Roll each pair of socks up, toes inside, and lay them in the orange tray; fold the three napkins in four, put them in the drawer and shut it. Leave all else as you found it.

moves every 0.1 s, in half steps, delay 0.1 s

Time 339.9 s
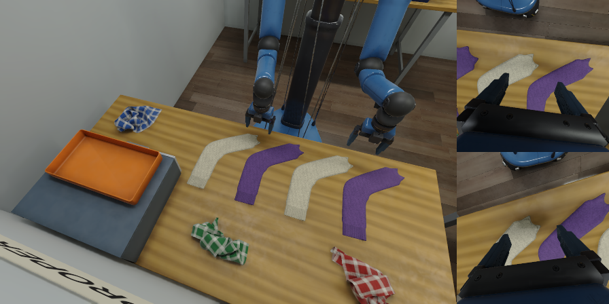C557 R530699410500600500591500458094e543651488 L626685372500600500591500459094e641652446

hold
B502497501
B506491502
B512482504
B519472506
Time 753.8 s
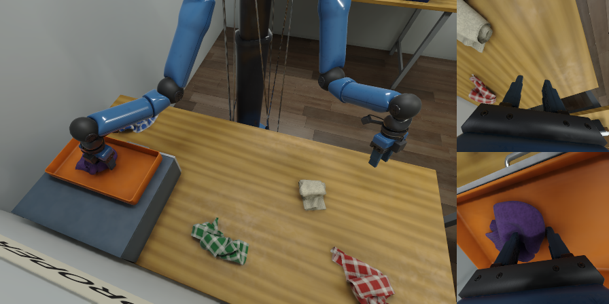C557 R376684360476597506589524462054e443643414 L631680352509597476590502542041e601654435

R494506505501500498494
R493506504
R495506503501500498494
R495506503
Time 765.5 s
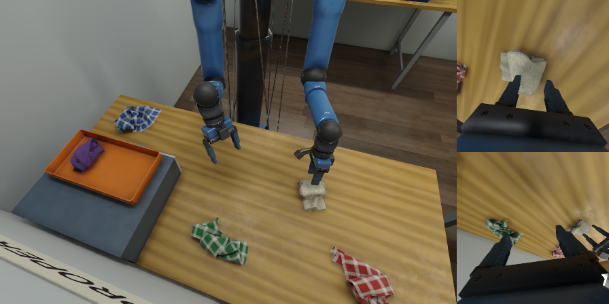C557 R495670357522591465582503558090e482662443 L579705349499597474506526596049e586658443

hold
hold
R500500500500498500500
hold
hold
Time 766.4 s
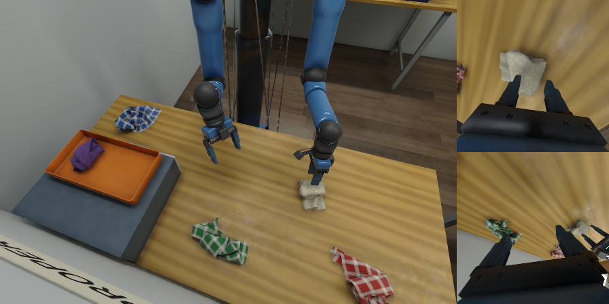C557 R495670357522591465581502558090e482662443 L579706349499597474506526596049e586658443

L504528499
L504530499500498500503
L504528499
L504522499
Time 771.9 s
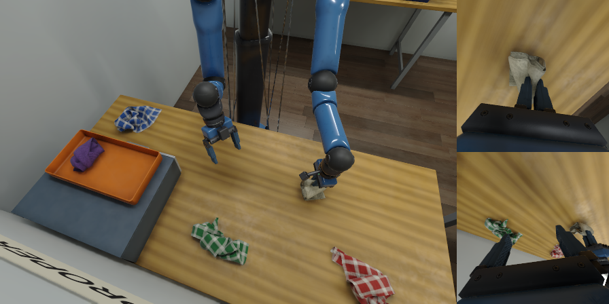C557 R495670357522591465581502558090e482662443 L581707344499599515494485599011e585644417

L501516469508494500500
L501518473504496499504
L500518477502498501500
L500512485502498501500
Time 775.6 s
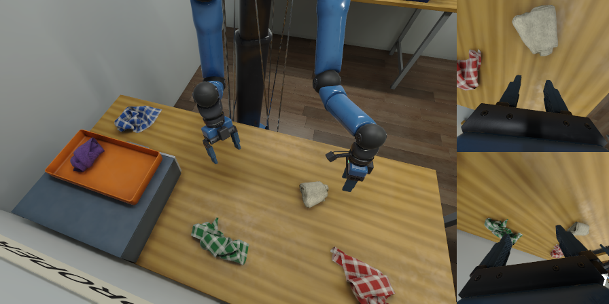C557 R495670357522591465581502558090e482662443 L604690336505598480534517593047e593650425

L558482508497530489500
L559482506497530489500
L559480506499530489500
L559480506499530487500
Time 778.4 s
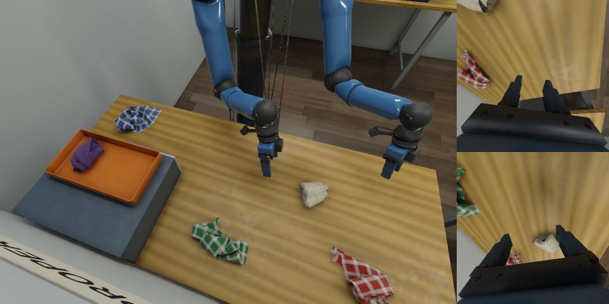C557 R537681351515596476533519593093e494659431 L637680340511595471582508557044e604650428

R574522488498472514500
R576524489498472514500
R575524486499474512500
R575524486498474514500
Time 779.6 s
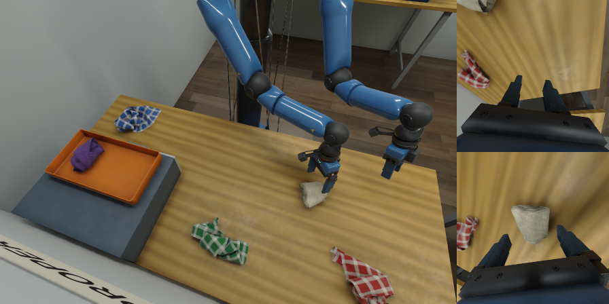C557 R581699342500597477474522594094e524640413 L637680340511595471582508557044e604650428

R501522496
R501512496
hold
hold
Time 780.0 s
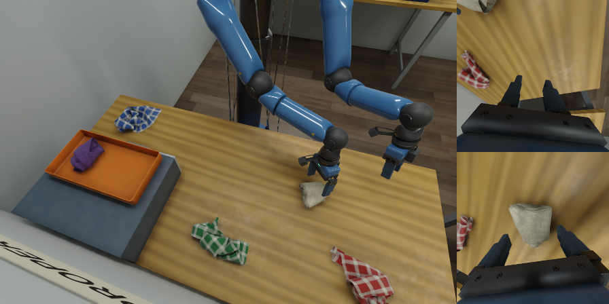C557 R582703341500597477473522594094e526638411 L637680340511595471582508557044e604650428

hold
hold
R500504500
R500508500499500502500
R501516498
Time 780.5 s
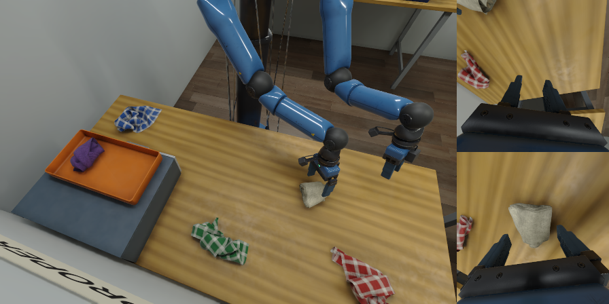C557 R582704341500597477473522594094e526638411 L637680340511595471582508557044e604650428

R501524498
R499532496
R501532496500498500500
R501530496
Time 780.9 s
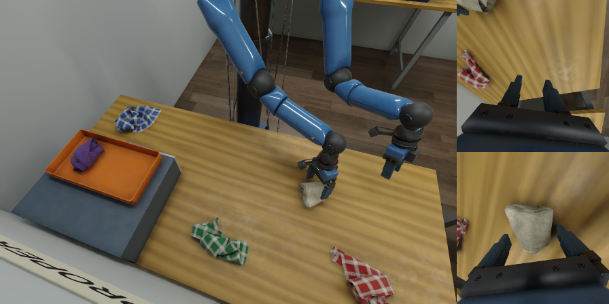C557 R582710341499597477473522594094e527637410 L637680340511595471582508557044e604650428

R501528496500500500494
R501520498
R500512500
R500506500
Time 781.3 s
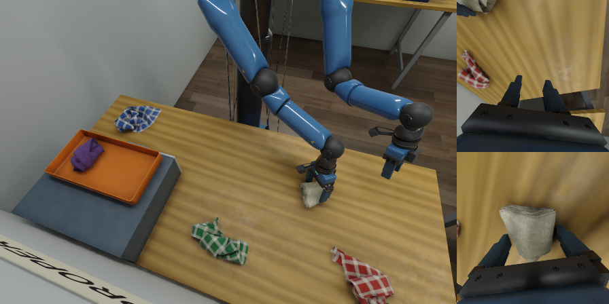C557 R582715340499597477472522594094e529633408 L637680340511595471582508557044e604650428

R501502498
R501502498500500500494
hold
R500502500500500500494
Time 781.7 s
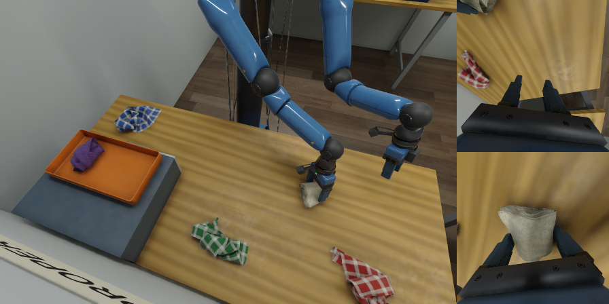C557 R582716340499597476472522593082e530632407 L637680340511595471582508557044e604650428

hold
R500502500500500500494
R500502500
R500502500500500500494
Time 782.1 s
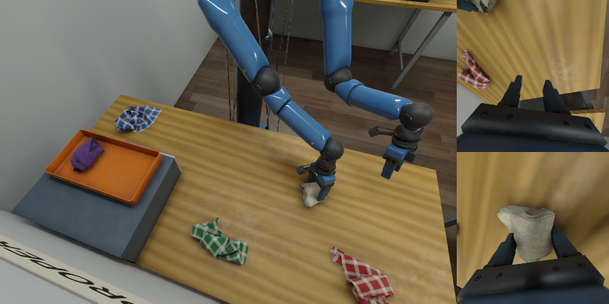C557 R582717339499597477472522594070e530631407 L637680340511595471582508557044e604650428

R501502498
R501500498500500500494
R500500500
R499500502500500500494
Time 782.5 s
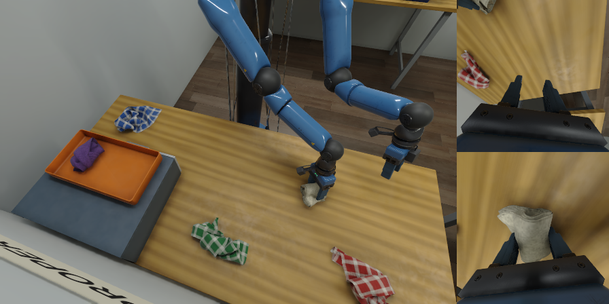C557 R582717339499597477473522594058e531630406 L637680340511595471582508557044e604650428

hold
R500500500500500500494
hold
R500500500500500500494
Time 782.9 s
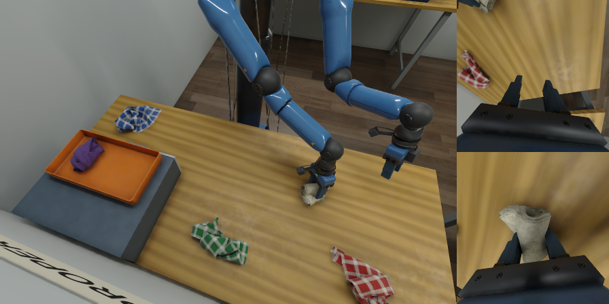C557 R582717339499597476473522594047e531631406 L637680340511595471582508557044e604650428

hold
R500502500500500500494
hold
R498500499500500500494
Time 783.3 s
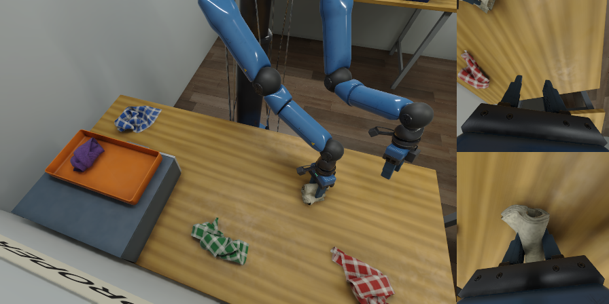C557 R583717339499597476473522593036e531630406 L637680340511595471582508557044e604650428

hold
R499502502500500500494
hold
R499500502500500500497
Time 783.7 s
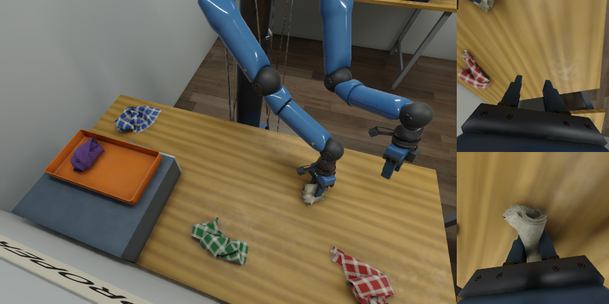C557 R582717339499597476473523593027e531630406 L637680340511595471582508557044e604650428

R499500502500500500494
R500502500
R498502499500500500494
hold
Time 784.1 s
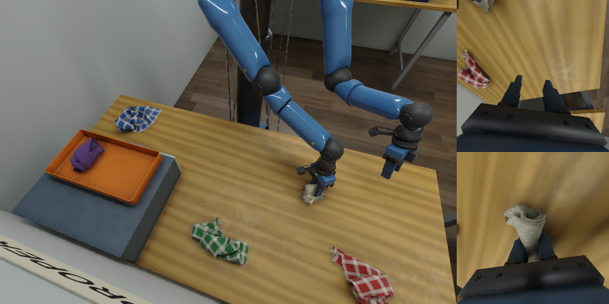C557 R583717339499597476472523593022e531631406 L637680340511595471582508557044e604650428

hold
R499502502
R499502502502500501494
hold
R500502500500500500504
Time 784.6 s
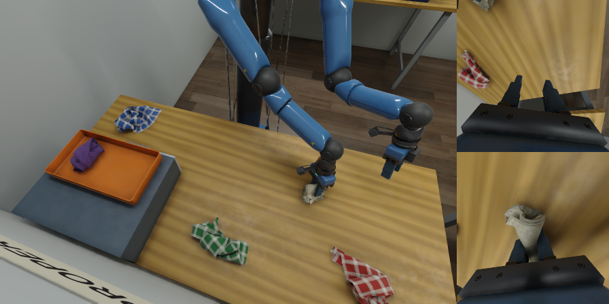C557 R582717339499597476472523593021e531631406 L637680340511595471582508557044e604650428

hold
R498502501
hold
hold
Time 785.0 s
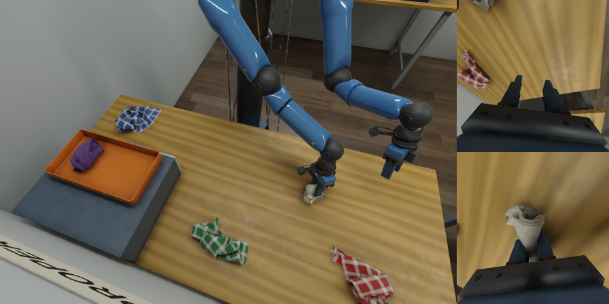C557 R582717339499597476472523593020e531631406 L637680340511595471582508557044e604650428

hold
R498494501
R495482503501500498500
R489464503
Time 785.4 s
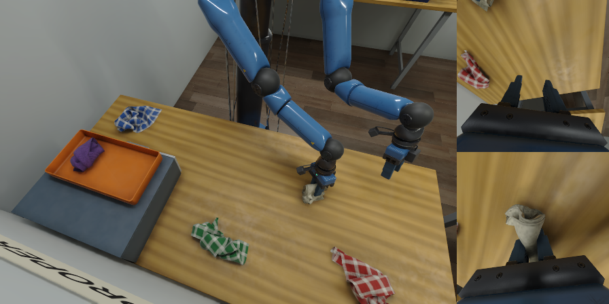C557 R582716339499597476472523593020e530631407 L637680340511595471582508557044e604650428

R484444504502500501500
R477432506504502501500
R471428506504506499500
R459438505503514497500
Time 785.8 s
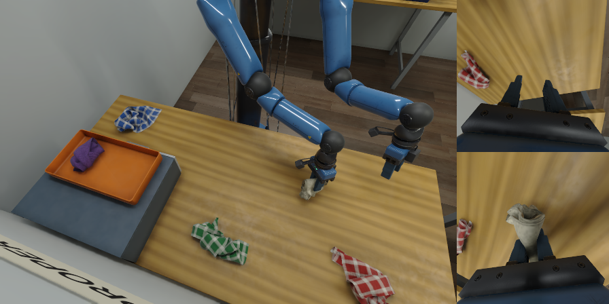C557 R578704340500597478473522594020e524639411 L637680340511595471582508557044e604650428

R451448505501520496500
R440460506502526494500
R432466503503530490500
R430470505503532490504
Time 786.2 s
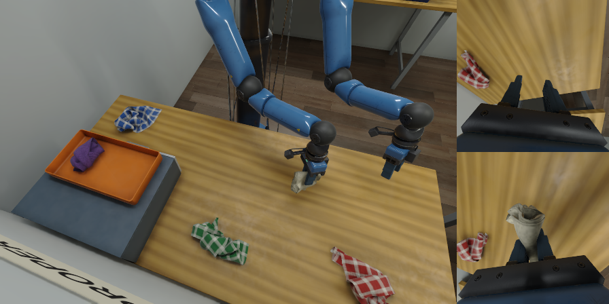C557 R567693341501598479490521597020e517645414 L637680340511595471582508557044e604650428

R430472505503532490500
R430472505501532490500
R430470503499534489500
R430470503499534489500
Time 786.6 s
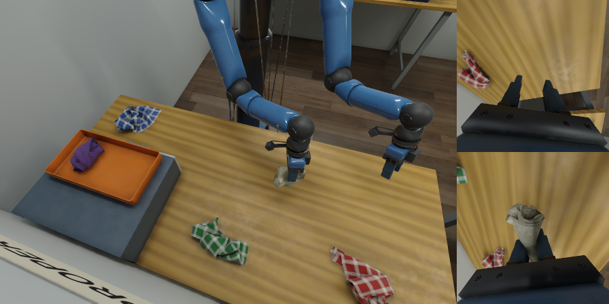C557 R551687342504598479515520597020e507651418 L637680340511595471582508557044e604650428

R430470505499532489500
R430470505497532489500
R430470503495532488500
R430470503495532488500
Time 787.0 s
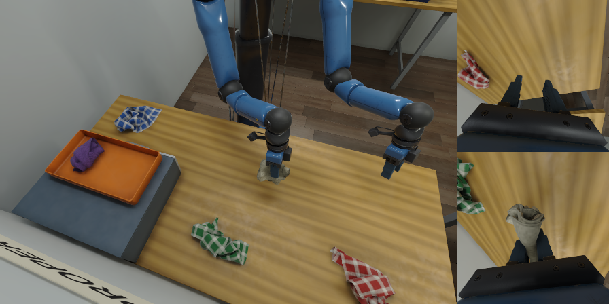C557 R536680343507597476540519590019e499655422 L637680340511595471582508557044e604650428

R430470503495532488500
R430470503495532488500
R429472502493530488500
R426472504493528488500
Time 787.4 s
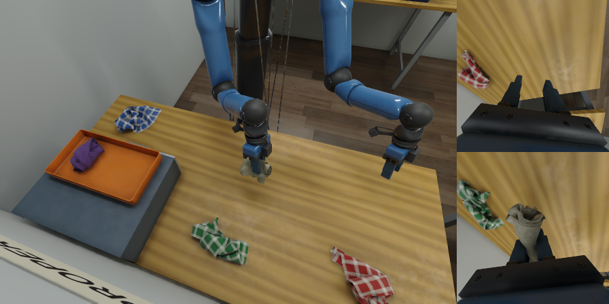C557 R520673344510595470561518577019e492657426 L637680340511595471582508557044e604650428

R422472505491528489500
R421472506490528491500
R421472508492528491500
R419474508492528491500
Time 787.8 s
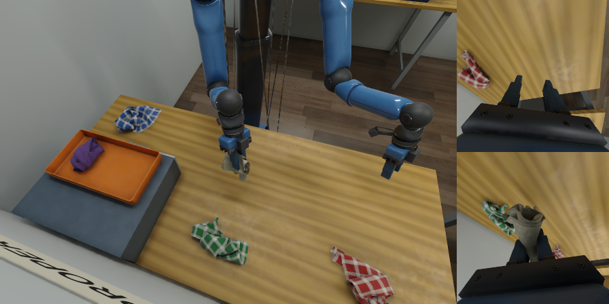C557 R503667345511592461577516562019e486660431 L637680340511595471582508557044e604650428

R419474506492528491504
R421474506492528491500
R419472506491526493500
R419472508492526491500
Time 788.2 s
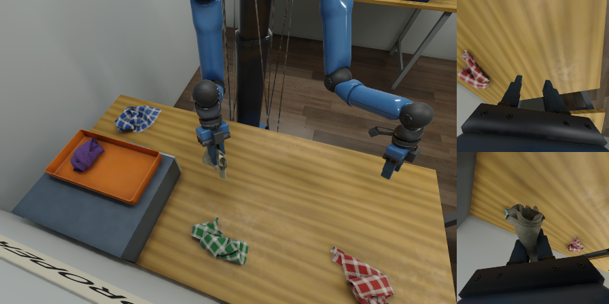C557 R486661346509588454589514543019e482661434 L637680340511595471582508557044e604650428

R419472508492528491500
R419472508492528491500
R419474508492526491500
R417478507494526492500
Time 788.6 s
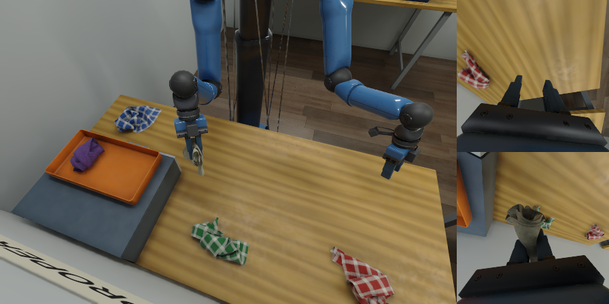C557 R468655348505585447597510524019e478661435 L637680340511595471582508557044e604650428

R417480507493526494500
R414484509495526496500
R414490509499524498500
R414494509501524498500
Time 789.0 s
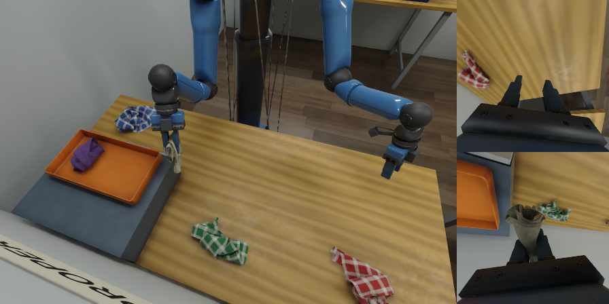C557 R449652349498582443600506506019e473660434 L637680340511595471582508557044e604650428

R414494509501524498500
R412494510501524498500
R414496511502524499500
R414496511502522499500
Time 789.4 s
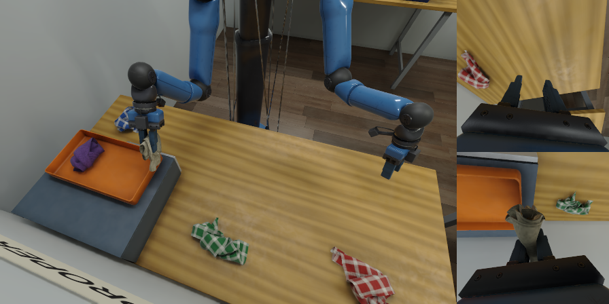C557 R430651351491583445599504489019e467659431 L637680340511595471582508557044e604650428

R415500513502520499500
R416508516505518497500
R420514519507514498500
R421522521509510496500
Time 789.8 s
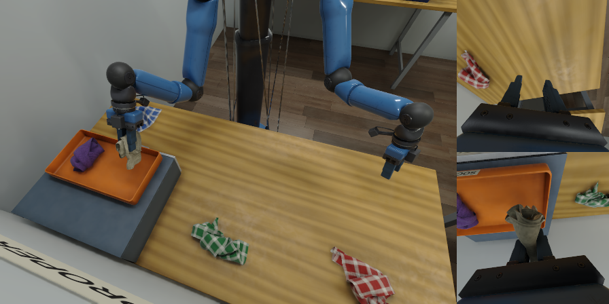C557 R411652354485585450597502475019e459656429 L637680340511595471582508557044e604650428

R423526522510508495500
R431524522510508495500
R443520519509506496500
R459514513507504498500
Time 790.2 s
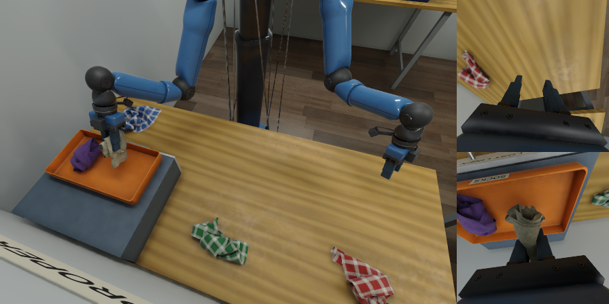C557 R395657359486589457595501470019e452653427 L637680340511595471582508557044e604650428

R476508510505504497500
R490502505
hold
hold
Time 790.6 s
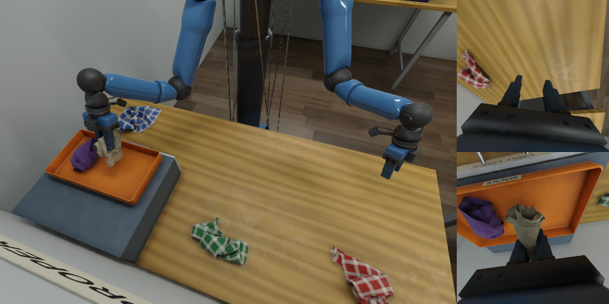C557 R391659360487590460595500469019e448652427 L637680340511595471582508557044e604650428

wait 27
R500500500
R501504498501500498500
R501510496504500495500
R502518492505500491500
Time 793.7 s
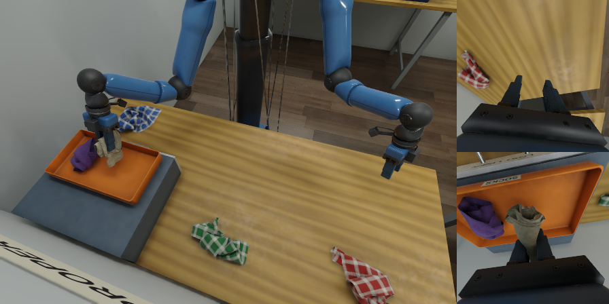C557 R391659360487591460595500469019e448652427 L637680340511595471582508557044e604650428

R503528488508500488500
R506534487509498484500
R511536484508496479500
R515538484507496477500
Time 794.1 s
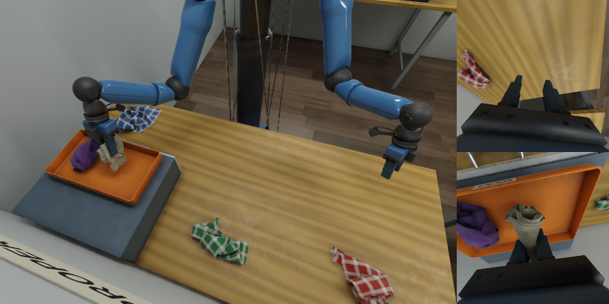C557 R392665358496594465595493470019e446650424 L637680340511595471582508557044e604650428

R520534483505496476500
R525532484500496477500
R530530484498494477500
R532528482499494475500
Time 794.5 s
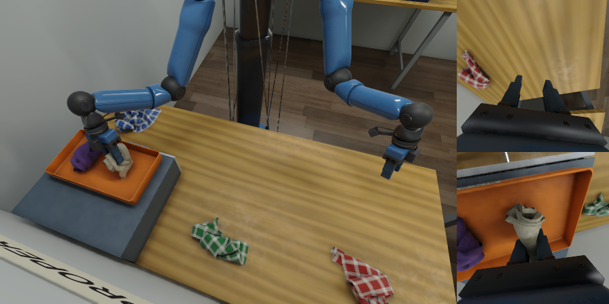C557 R396673354513594468594477473019e444648422 L637680340511595471582508557044e604650428

R530526482497494474500
R524522488496496478500
R515516492497498482500
R505512497497498489500
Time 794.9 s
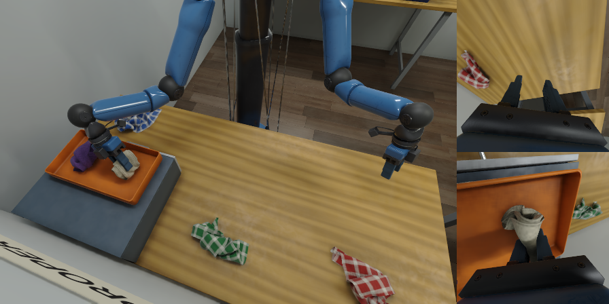C557 R402679350531589468589461477018e442646421 L637680340511595471582508557044e604650428

R499508502498498493500
R499506502499498496500
R498504501
R498504501501500498500
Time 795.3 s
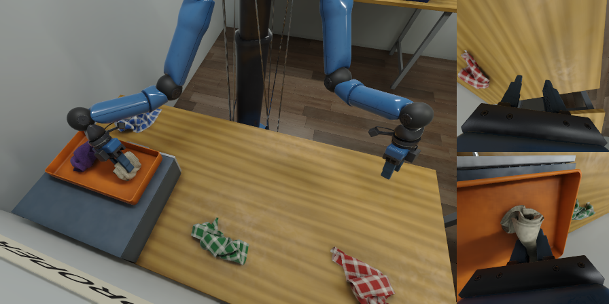C557 R403681350537587467587455480018e440645420 L637680340511595471582508557044e604650428

hold
hold
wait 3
R499500502
R498500501499500502510
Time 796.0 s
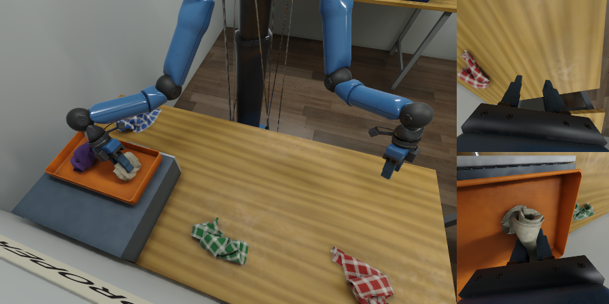C557 R403681350538586467587454480018e440645420 L637680340511595471582508557044e604650428

R495498503501500502500
R493496504503502505517
R488494505503502505500
R488492505502502507513
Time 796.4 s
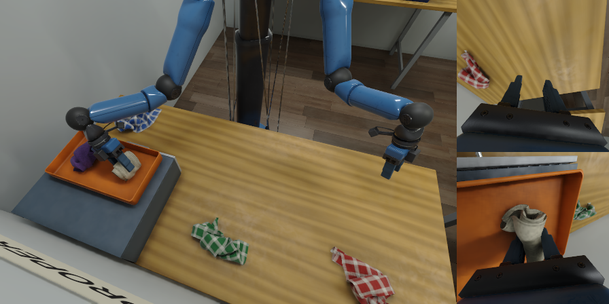C557 R402681351536588468587456479036e440645420 L637680340511595471582508557044e604650428

R486490504502502509500
R488492505503502511509
R486494504505502512500
R486494504505502512508
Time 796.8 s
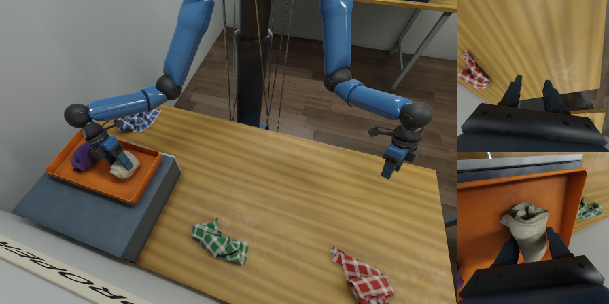C557 R399679352530590469590463477058e440645420 L637680340511595471582508557044e604650428

R486492506504502514500
R486492506504504514504
R486490504502504513500
R486486504502504515500
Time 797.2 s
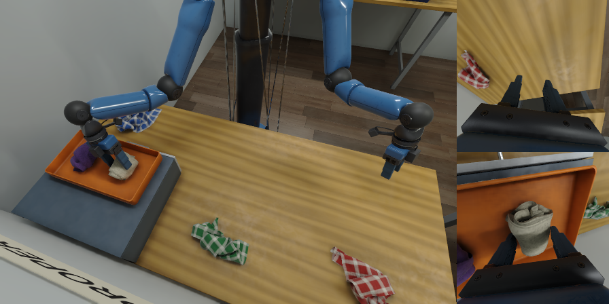C557 R396678353520594472592472473070e441646420 L637680340511595471582508557044e604650428

R488482505502504515500
R491478504500502515500
R493472502496502515500
R497466503493504519497
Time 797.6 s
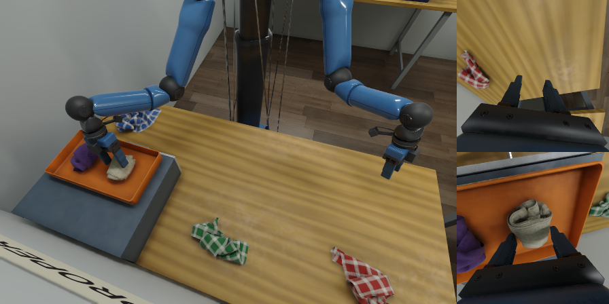C557 R393674353509596472594483471070e443647420 L637680340511595471582508557044e604650428

R503460503488506519500
R508458502484504518495
R514462508485504515500
R522466517486502513500
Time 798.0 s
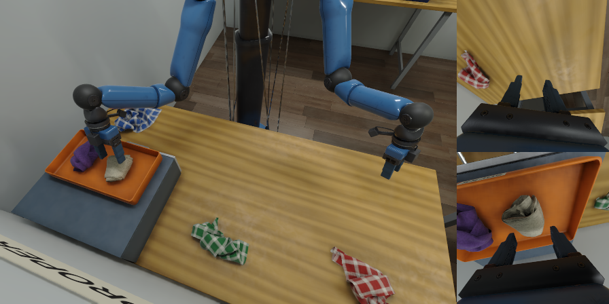C557 R393666354494593464595494469064e447650423 L637680340511595471582508557044e604650428

R528472525487502509500
R533478530490502507500
R537480531490500505500
R539480532490500505497
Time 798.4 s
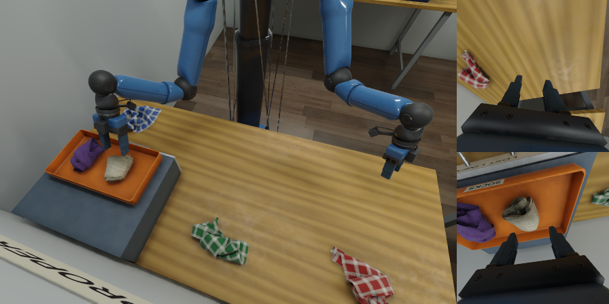C557 R399659359486588455594498467065e454655429 L637680340511595471582508557044e604650428

R538480534490500505500
R536482533490500505496
R533484528491502504500
R528486525491502504500
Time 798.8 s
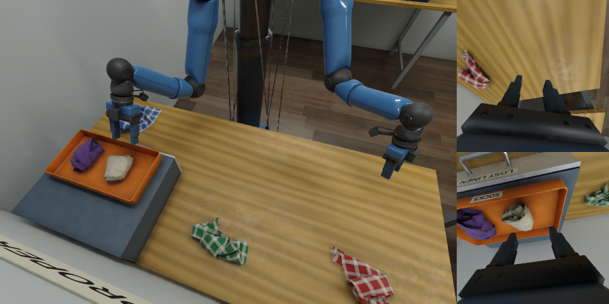C557 R408655366482584449594500467065e462659437 L637680340511595471582508557044e604650428

R520490518
R512494510498500501500
R505498504
hold
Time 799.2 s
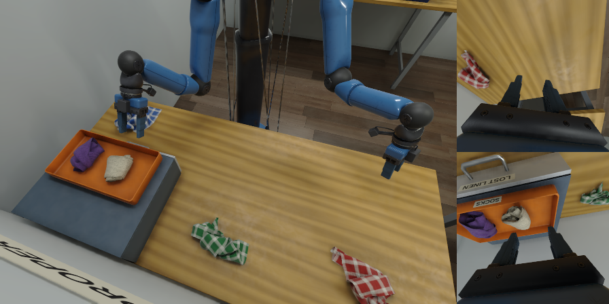C557 R412652370480581445594500466061e466661441 L637680340511595471582508557044e604650428

hold
hold
B501502497
B502507487
B504515472
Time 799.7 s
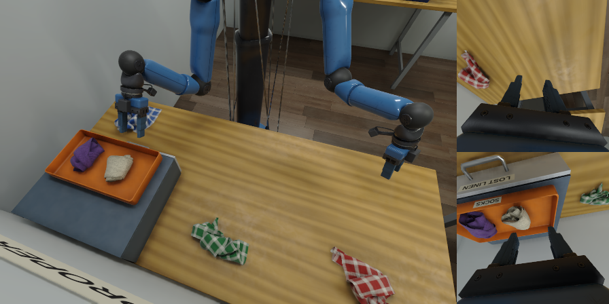C557 R412653371480581445594500466061e467661442 L637680340511595471582508557044e604650428

B507522457
B509528446
B511533437
B512536432
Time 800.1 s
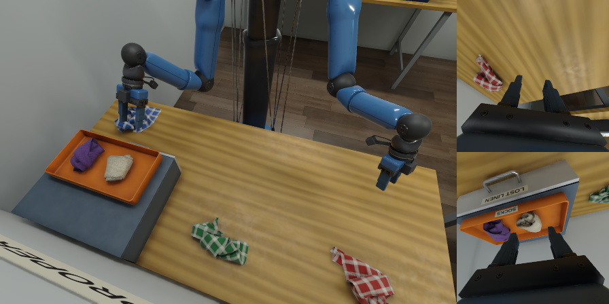C557 R408653384473581448589500455061e471661448 L627679327507595470588508546044e606650418

B513537429
B513537429
B513535431
B511531438
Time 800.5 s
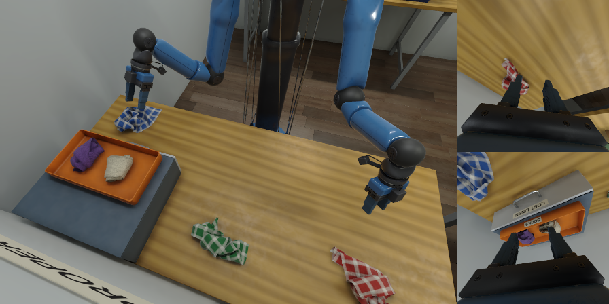C557 R407652409463581454578500437061e482661458 L609680306501595469596508527044e607650400

B509527448
R498500501 B506521460
B504514473
B502506487
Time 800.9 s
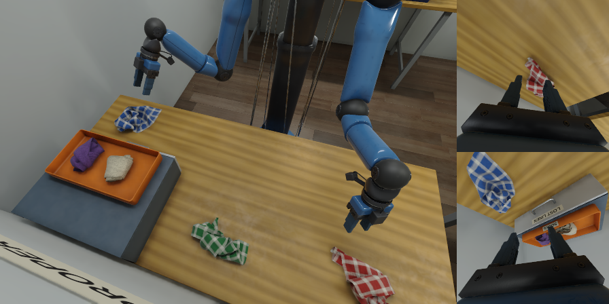C557 R409652427456581461567500425061e491661464 L592680293495595469599508511044e605650386

hold
hold
hold
hold
